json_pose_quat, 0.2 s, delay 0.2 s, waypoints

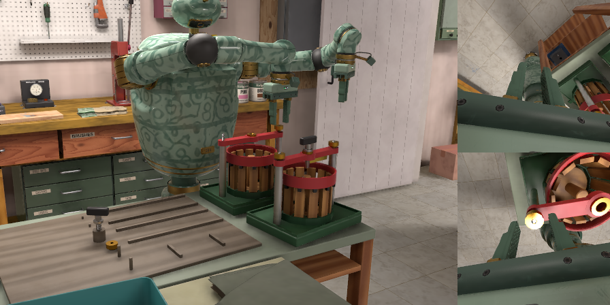R 397 107 251, 0 0 -100, -4 -100 0, 45. L 433 380 301, -1 0 -100, 41 -91 0, 24. Base. Camera 1511 -1031 570, -74 62 -26, 64 77 1
{"right": {"position": [0.397, 0.107, 0.251], "rotation": [0.001, -1.000, 0.019, 0.000], "gripper": 0.045}, "left": {"position": [0.433, 0.380, 0.301], "rotation": [0.001, -0.978, -0.207, 0.004], "gripper": 0.024}, "base": [0.000, 0.000, 0.000]}

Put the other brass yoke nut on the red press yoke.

{"right": {"position": [0.403, 0.100, 0.344], "rotation": [0.001, -0.986, 0.165, -0.001]}, "left": {"rotation": [0.000, -0.978, -0.208, 0.003]}}
